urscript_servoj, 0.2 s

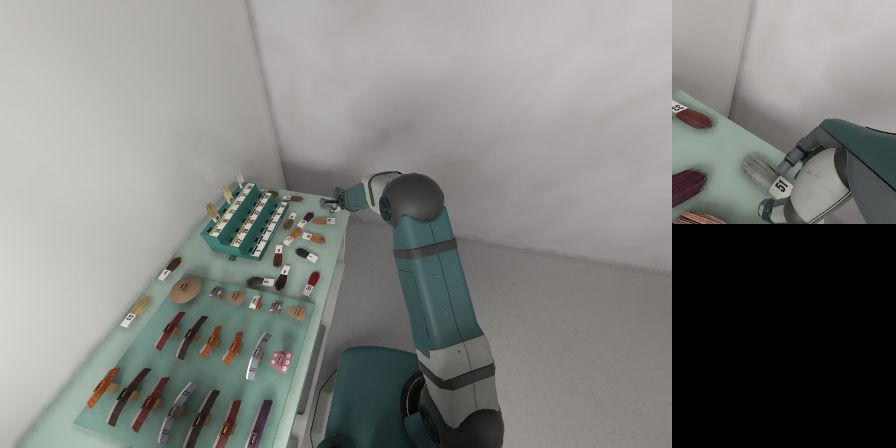R joints -29 47 91 -6 29, 656 359 40, 6 37 -93, 99 10 11, 21, tips 15 22 124, 15 71 125, 6 44 74. Torso joints 478. Base. Head 13 50. Camera 15 191 715, 63 15 -77, 23 -97 0
servoj([-0.4996, 0.8215, 1.5891, -0.0963, 0.5108])
rq_move(200)
set_thumb([0.015, 0.022, 0.124])
set_index([0.015, 0.071, 0.125])
set_middle([0.006, 0.044, 0.074])
set_torso([0.478])
set_base([0.000, 0.000, 0.0000])
set_head([0.2326, 0.8727])

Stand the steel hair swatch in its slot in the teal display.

servoj([-0.4809, 0.8471, 1.5438, -0.0653, 0.6876])
rq_move(202)
set_middle([0.006, 0.044, 0.073])
set_base([0.000, 0.000, -0.0001])
